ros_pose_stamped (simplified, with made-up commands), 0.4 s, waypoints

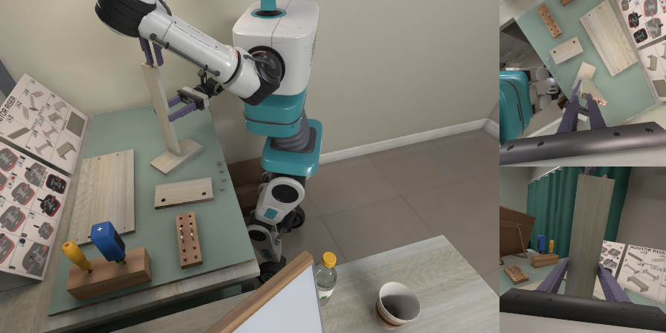R 431 96 973, 41 91 1, 91 -41 0, 70. L 404 106 1178, 2 0 -100, 99 13 2, 20. Base. Camera -105 863 1534, 20 -69 -69, -97 -25 -4
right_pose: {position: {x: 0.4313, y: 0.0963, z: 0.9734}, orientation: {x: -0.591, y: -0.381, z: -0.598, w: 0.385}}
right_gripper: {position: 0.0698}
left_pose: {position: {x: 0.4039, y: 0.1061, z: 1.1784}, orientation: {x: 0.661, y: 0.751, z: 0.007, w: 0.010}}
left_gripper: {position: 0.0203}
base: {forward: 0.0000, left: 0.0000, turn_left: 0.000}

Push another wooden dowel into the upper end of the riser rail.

right_pose: {position: {x: 0.4317, y: 0.0968, z: 0.9734}, orientation: {x: -0.592, y: -0.380, z: -0.597, w: 0.385}}
right_gripper: {position: 0.0597}
left_pose: {position: {x: 0.4009, y: 0.1121, z: 1.2016}, orientation: {x: 0.682, y: 0.731, z: -0.001, w: -0.001}}
left_gripper: {position: 0.0603}
